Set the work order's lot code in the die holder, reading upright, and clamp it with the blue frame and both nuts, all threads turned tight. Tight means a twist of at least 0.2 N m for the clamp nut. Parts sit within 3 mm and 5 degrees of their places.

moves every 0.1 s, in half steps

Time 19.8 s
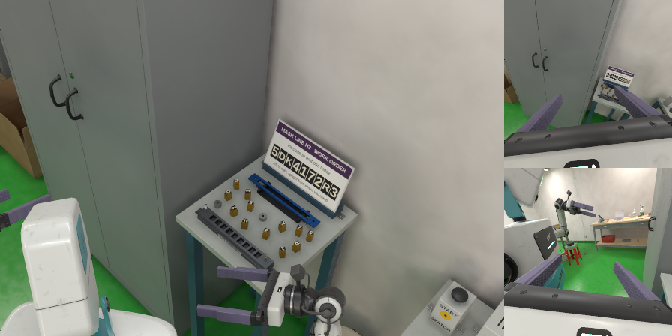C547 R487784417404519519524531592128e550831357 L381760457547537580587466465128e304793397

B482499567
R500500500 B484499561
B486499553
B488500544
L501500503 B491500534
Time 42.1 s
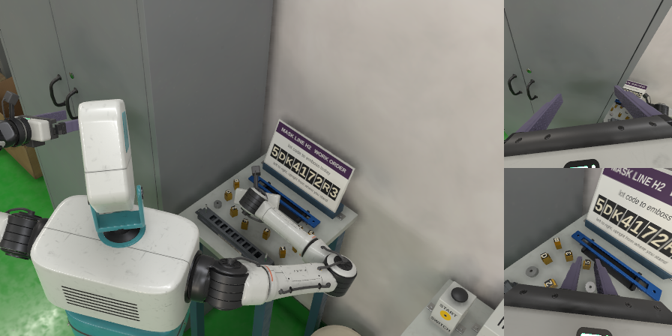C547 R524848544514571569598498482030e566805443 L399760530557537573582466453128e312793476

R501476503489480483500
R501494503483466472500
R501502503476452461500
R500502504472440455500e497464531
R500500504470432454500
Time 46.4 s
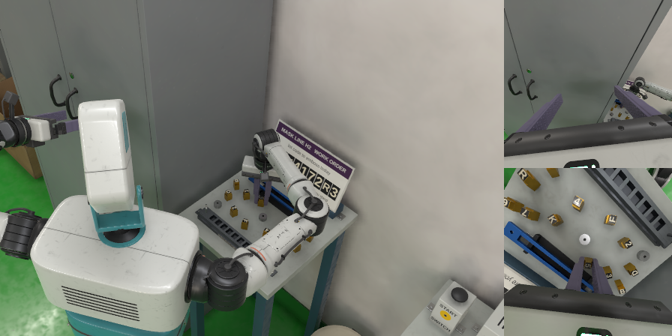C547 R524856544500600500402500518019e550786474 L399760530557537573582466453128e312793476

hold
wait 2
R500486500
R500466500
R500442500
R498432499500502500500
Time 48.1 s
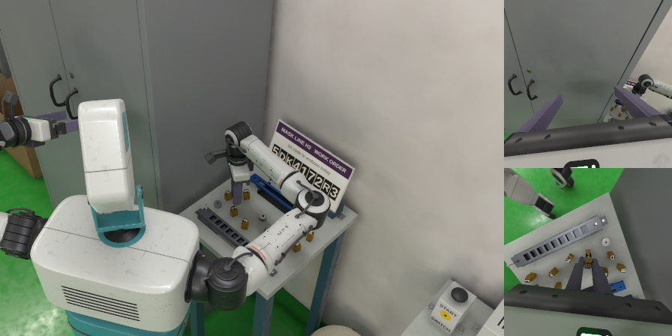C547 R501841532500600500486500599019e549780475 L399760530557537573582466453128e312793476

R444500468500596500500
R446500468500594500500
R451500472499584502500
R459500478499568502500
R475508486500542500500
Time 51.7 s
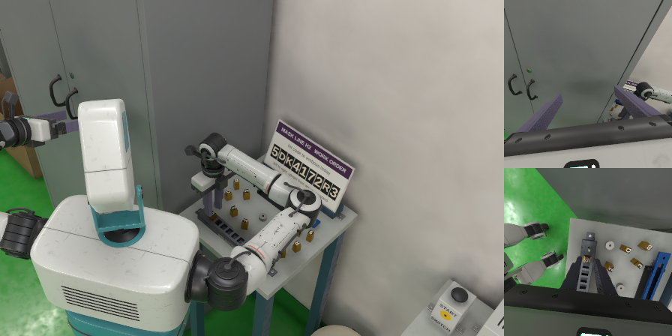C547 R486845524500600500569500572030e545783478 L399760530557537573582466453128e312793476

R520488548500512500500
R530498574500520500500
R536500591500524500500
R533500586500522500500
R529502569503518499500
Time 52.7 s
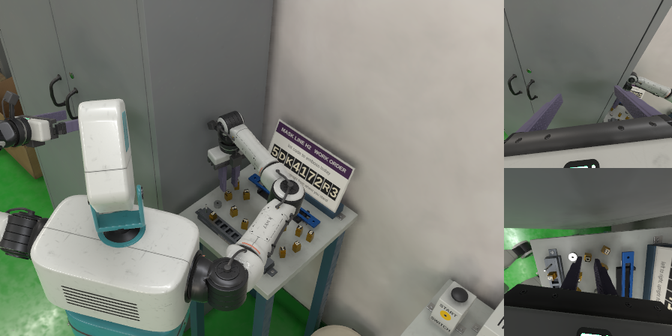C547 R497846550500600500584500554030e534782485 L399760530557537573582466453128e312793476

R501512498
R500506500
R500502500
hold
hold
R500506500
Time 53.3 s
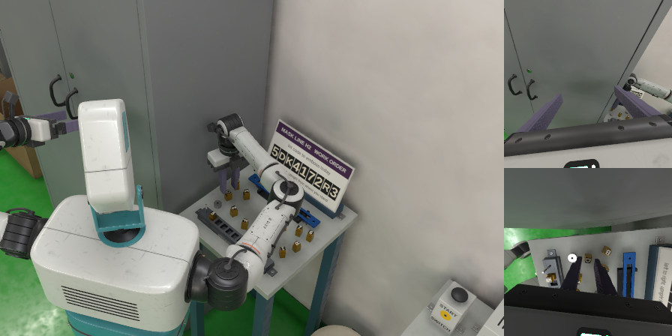C547 R497848550500600500584500554030e534783485 L399760530557537573582466453128e312793476

R500516500
R500528500
R500534500
R498528499
R498520499
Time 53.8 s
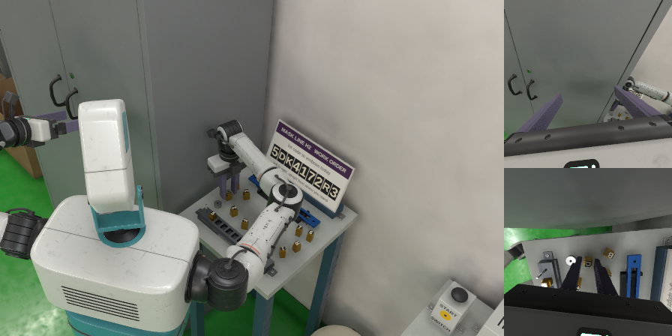C547 R497855550500600500584500554030e534786484 L399760530557537573582466453128e312793476

R502510501498498499500
R500504500498498499470
hold
hold
hold
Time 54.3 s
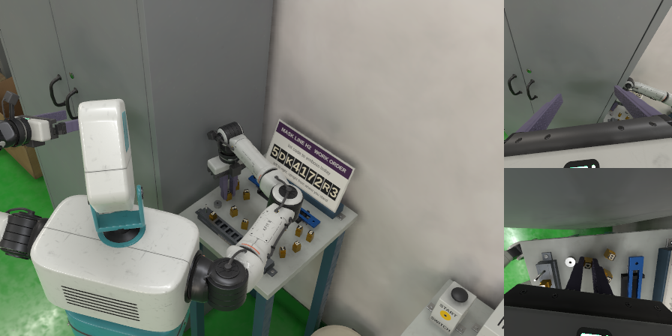C547 R497856550499600500584500554019e534787484 L399760530557537573582466453128e312793476

hold
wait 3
R500486500
R500468500
R500442500
R501430498
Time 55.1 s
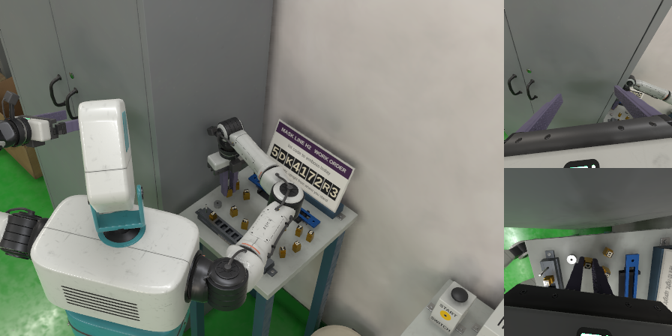C547 R497849550500600500584500554019e534784485 L399760530557537573582466453128e312793476

R497444490498498499500
R494468476498496499500
R489486451500490500500
R486496424500484500500
R483500406498480499500
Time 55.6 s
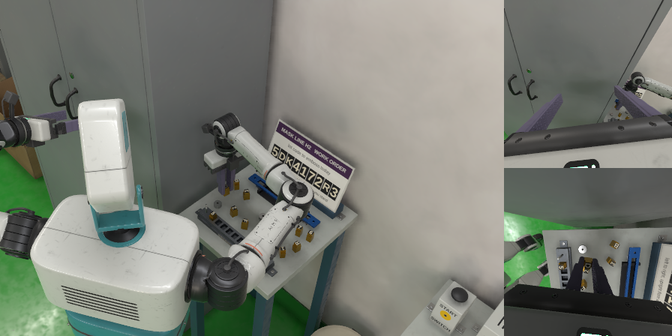C547 R494841540500600501579499561019e541781481 L399760530557537573582466453128e312793476

R480500400497478501500
R483500416497482501500
R488502437497488501500
R492510465497492501500
R497520486
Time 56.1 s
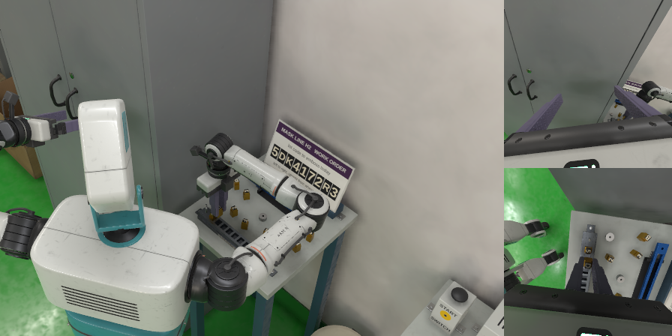C547 R490842520500600500570500572019e549783475 L399760530557537573582466453128e312793476

R500526496
R500526500
R500520500
R500512500
hold
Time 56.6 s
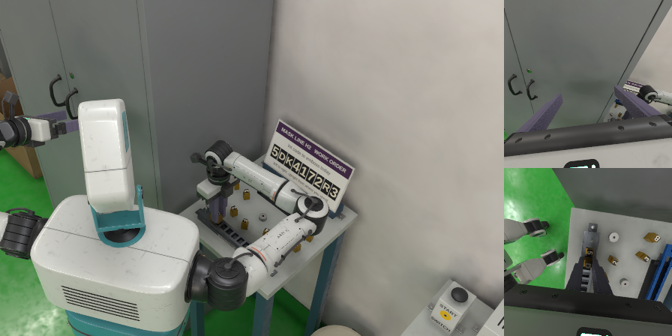C547 R490848520500600499569501572019e549785474 L399760530557537573582466453128e312793476

hold
hold
R499504502
R501508503
R499514502500498500500
R500518500
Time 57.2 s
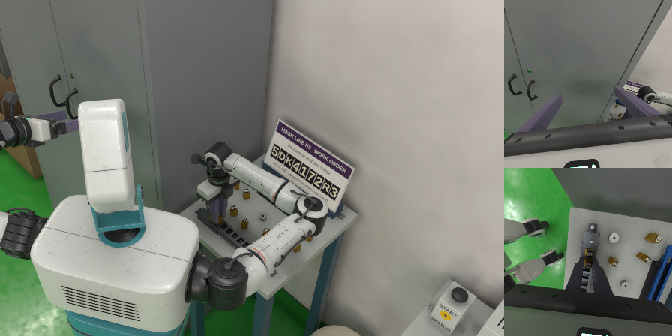C547 R490849520500600499569501572019e549786474 L399760530557537573582466453128e312793476

R500518500
R500514500
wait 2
R500500500
hold
R500500500500500500511
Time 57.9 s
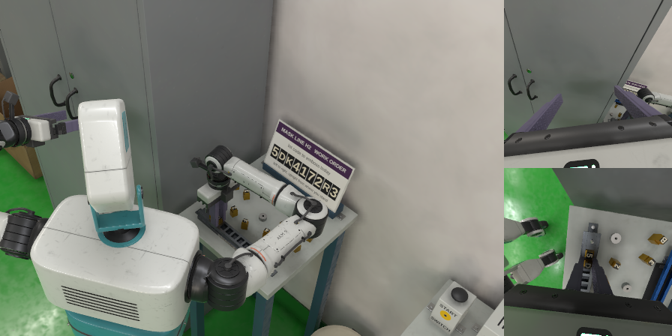C547 R490853520500600500569501572019e549788474 L399760530557537573582466453128e312793476

hold
hold
hold
R500498500
R500484500
R500470500500502500500
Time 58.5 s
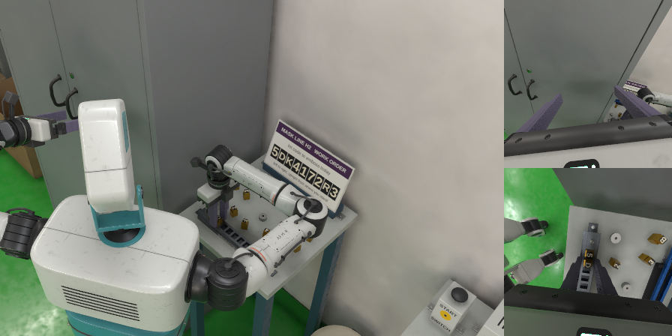C547 R490851520500600500569501572030e549787474 L399760530557537573582466453128e312793476

R502466501500506500500
R508474501500514500500
R521484502500538500500
R534494500500562500500
R543500499500580500500e523496479
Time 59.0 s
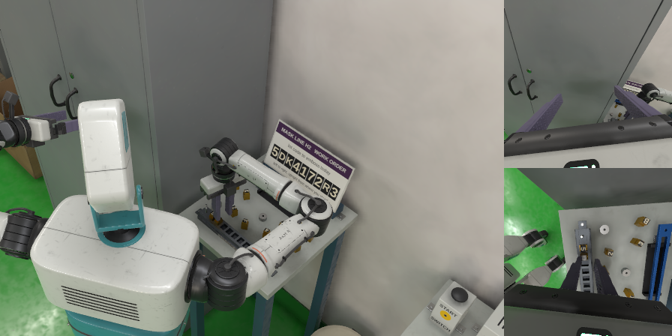C547 R494845520500600500587500550030e552785472 L399760530557537573582466453128e312793476

R549502500498590499500e526492476
R551500500499596497500e525500475
R553500501501598498500e523506474
R553500501500598500500e523498474
R551500500500598500500
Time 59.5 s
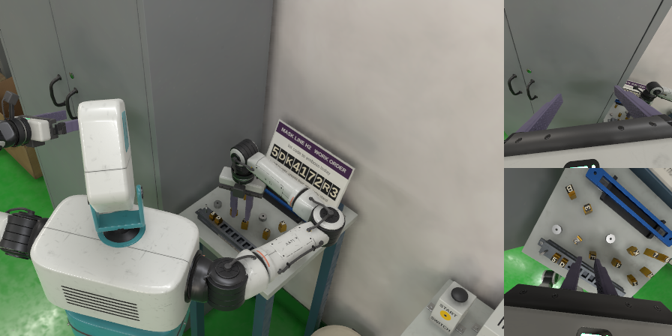C547 R509845520500600500593500462030e559784465 L399760530557537573582466453128e312793476

R551500502501598498500
R553500501501598498500
R553500501500598500500
R553502501500598500500
R551502500498596499500
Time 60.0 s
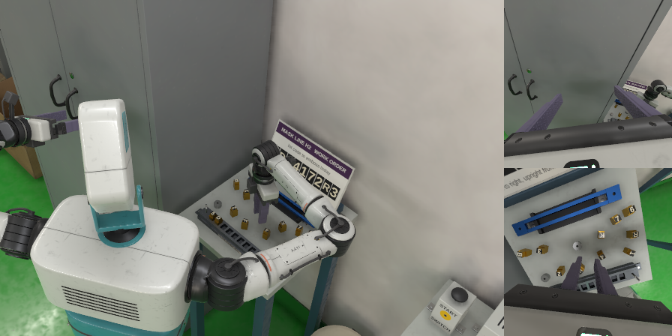C547 R523845520500600500524500403030e564785457 L399760530557537573582466453128e312793476

R551500500498596499500
R551498500501598498500
R551500502501596498500
R544502502500582500500
R536502501500566500500
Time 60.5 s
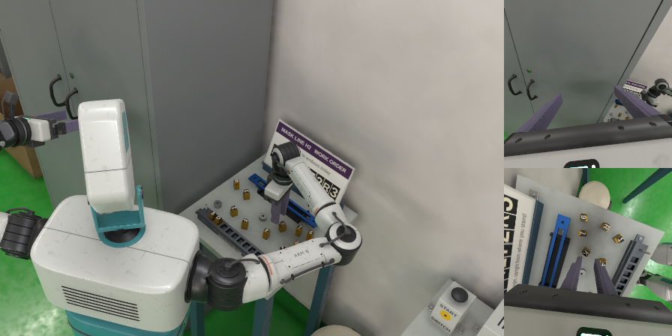C547 R537845520500600500440500420030e567785452 L399760530557537573582466453128e312793476

R522506500500544500500
R511510500500522500500
R504510500
R500506500
R500504500
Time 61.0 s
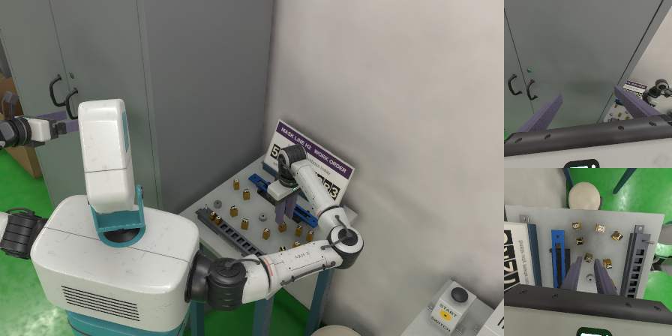C547 R540847520500600500424500435030e568786451 L399760530557537573582466453128e312793476

hold
hold
hold
R500506500
R499516497500502500500e499500502
R499528497e501502498
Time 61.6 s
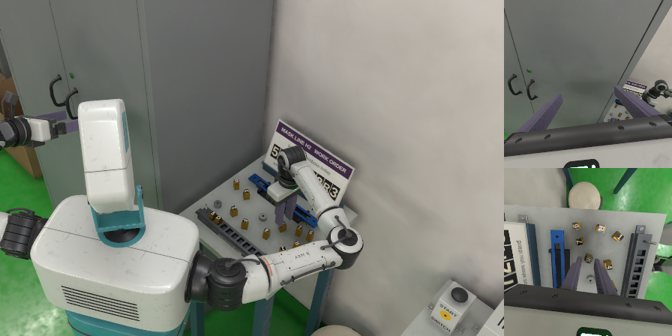C547 R540849520500600499424499435030e568786450 L399760530557537573582466453128e312793476

R501534498501502498500
R501530498
R498520499
R500510500
hold
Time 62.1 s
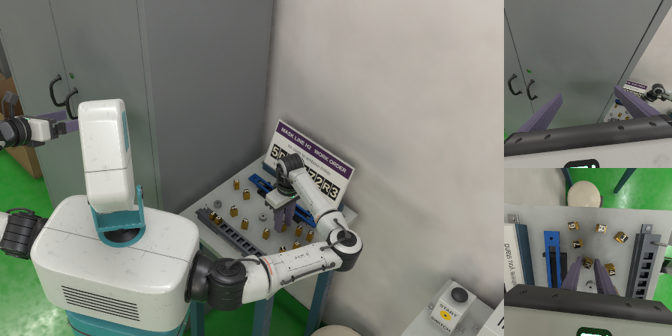C547 R540856520501600500423500436030e568788450 L399760530557537573582466453128e312793476

hold
R500498500500500500470
R500500500
hold
hold
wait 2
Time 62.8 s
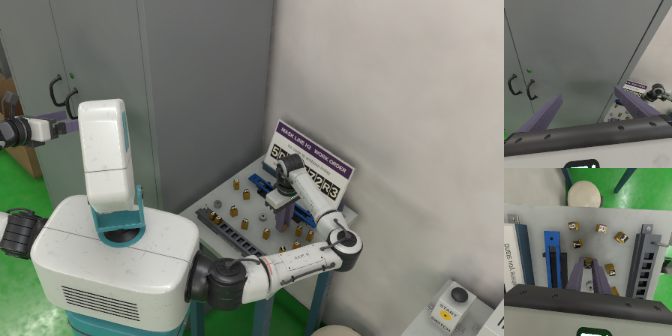C547 R540856520501600500423500436019e568788450 L399760530557537573582466453128e312793476

hold
hold
R500484500
R500466500
R500444500
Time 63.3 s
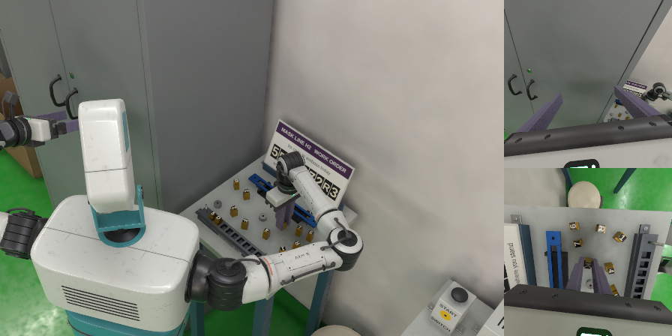C547 R540853520501600500423500436019e568787450 L399760530557537573582466453128e312793476

R498430499
R494446498499490502500
R489470500499478502500
R479488498500456500500
R467496498500432500500
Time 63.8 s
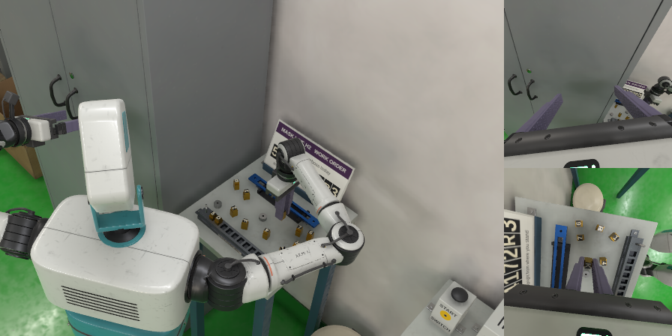C547 R537841519500600500437500423019e568783451 L399760530557537573582466453128e312793476

R458500497500418500500
R455500495500410500500
R455500495500406500500
R455500495500404500500
R453500495500404500500e488496519
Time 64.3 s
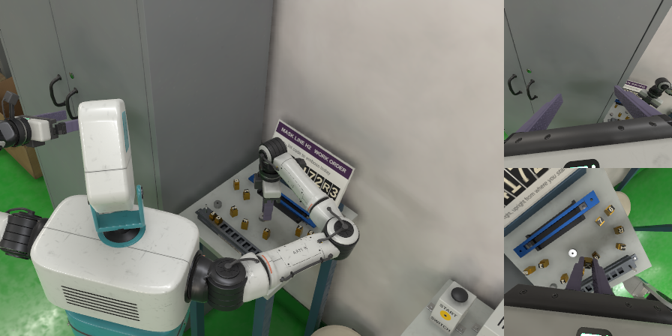C547 R525841518500600500517500402019e565784456 L399760530557537573582466453128e312793476

R453500495499406502500e488492519
R455500495499406502500
R455500495499406502500
R453500495500406500500
R453498495500404500500
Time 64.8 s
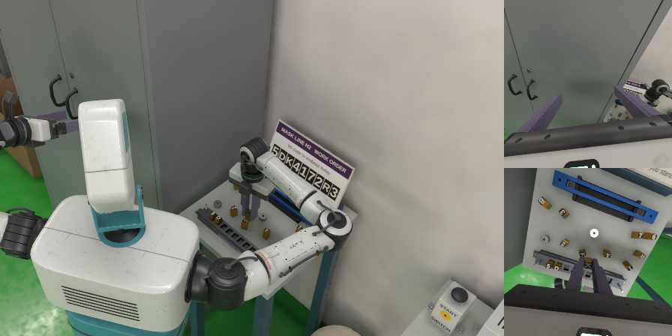C547 R514841517500600499584500445019e561783462 L399760530557537573582466453128e312793476

R455498495499404502500
R455500495499406502500
R455500495502406501500
R455500495502408501500
R459500495499418502500
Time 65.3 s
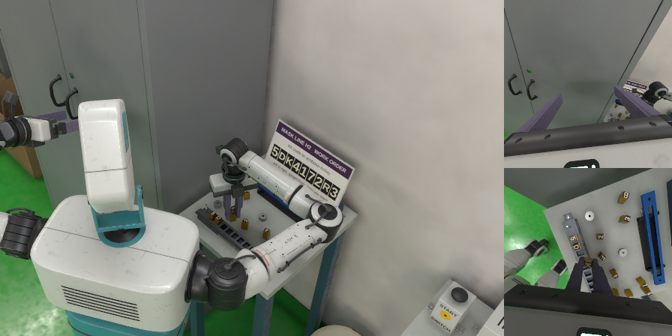C547 R500841516500600500591500541019e556783468 L399760530557537573582466453128e312793476

R467502498499432502500
R479510498500454500500
R490518498500476500500
R496524499500490500500
R500526500
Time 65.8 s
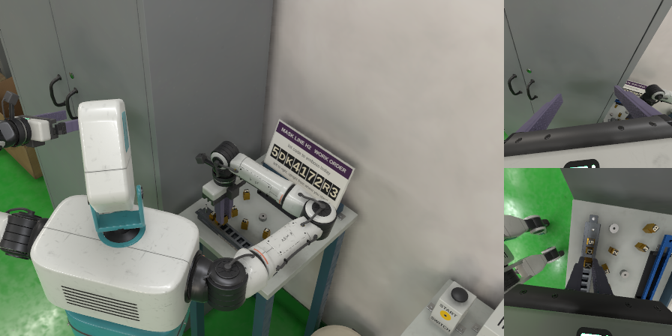C547 R494845516500600500569500572019e554785470 L399760530557537573582466453128e312793476

R500520500
R500512500
hold
hold
hold
R502504501500502500500
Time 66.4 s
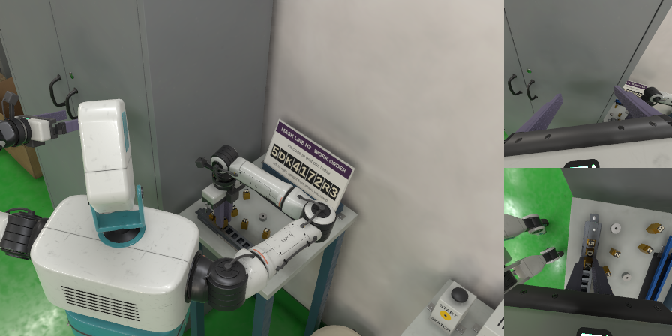C547 R494848516500600500569500572019e554787470 L399760530557537573582466453128e312793476

R502508501
R502514501500502500500
R500518500
R500516500
R500512500
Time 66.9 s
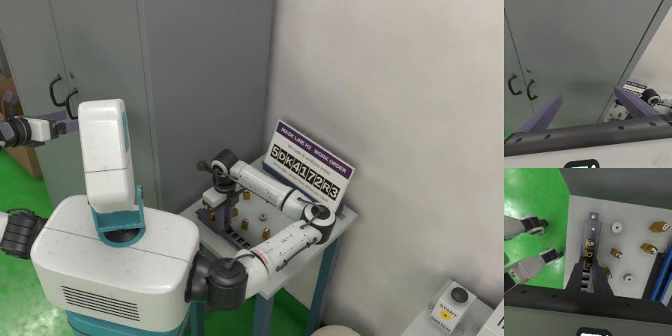C547 R495852516500600500570500571019e554788470 L399760530557537573582466453128e312793476

R500506500
hold
hold
R500500500500500500511
hold
hold
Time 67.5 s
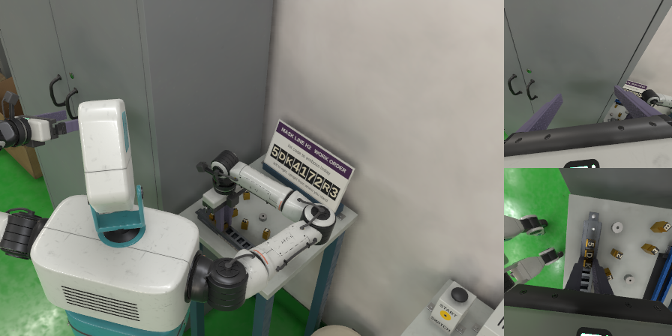C547 R495853516500600500570500571030e554789470 L399760530557537573582466453128e312793476

hold
R500492500
R500476500
R500466500500504500500
R502470501500510500500e501478503
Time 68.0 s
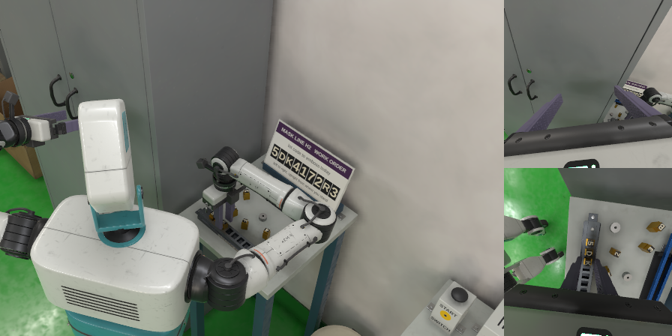C547 R495849516500600500571500571030e554787470 L399760530557537573582466453128e312793476

R511480500500526500500
R520490497498550499500
R529498496500570500500
R535502498500586500500
R537500497500596500500
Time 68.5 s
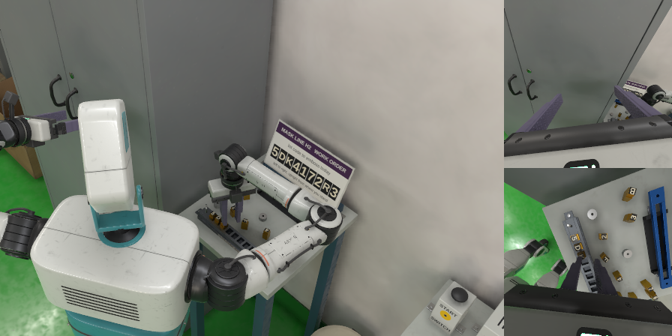C547 R500846515500600500594500533030e557785466 L399760530557537573582466453128e312793476

R537500497500598500500
R538500495500598500500
R538500495500598500500
R537500497501598498500
R537500497499598497500
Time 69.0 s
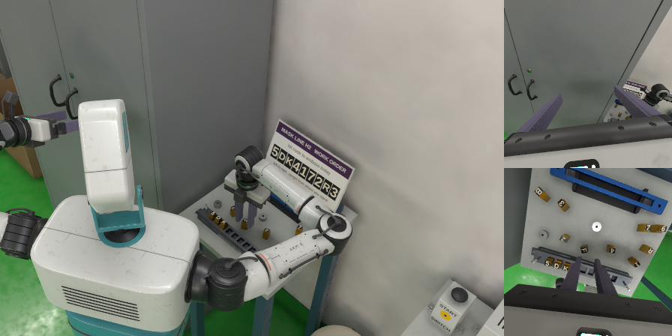C547 R511845514500600500577500436030e562786459 L399760530557537573582466453128e312793476

R538500495498598499500
R538500495500598500500e515494478
R537500497500598500500
R537500497500598500500
R536502497500592500500
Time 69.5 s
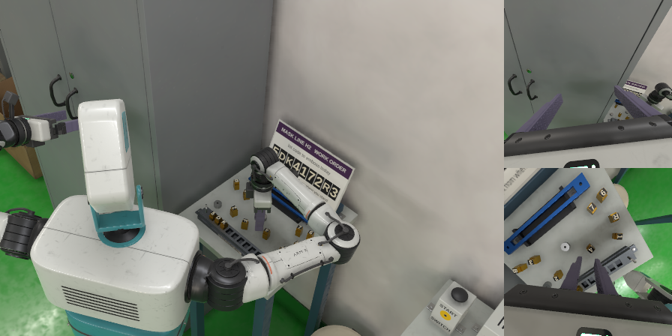C547 R522845513500600500493500400030e566786453 L399760530557537573582466453128e312793476

R531500497501580498500
R522502498501560498500
R513508499500534500500
R506510500500514500500
R502510501
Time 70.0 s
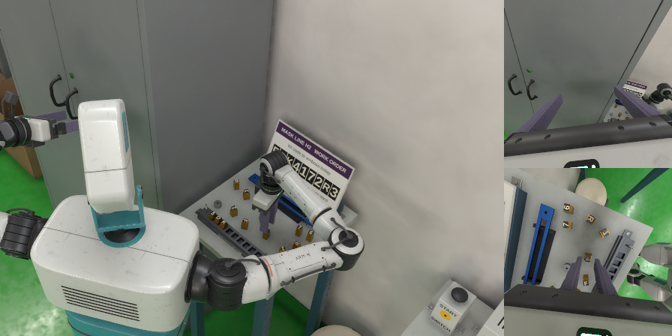C547 R527847512500600500448500415030e568787450 L399760530557537573582466453128e312793476

hold
hold
R500500500
hold
hold
R500508500
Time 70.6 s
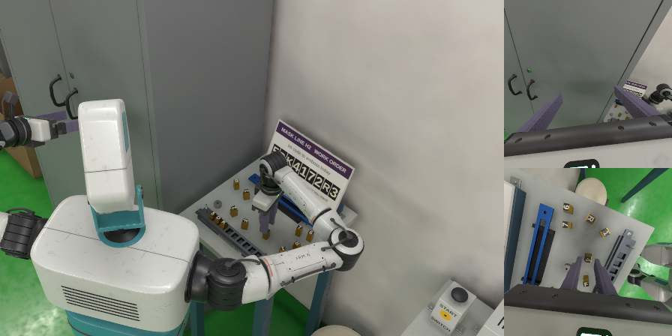C547 R527848512500600500448500414030e568787450 L399760530557537573582466453128e312793476

R500516500
R501528498
R501536498
R500532500
R500520500500498500500
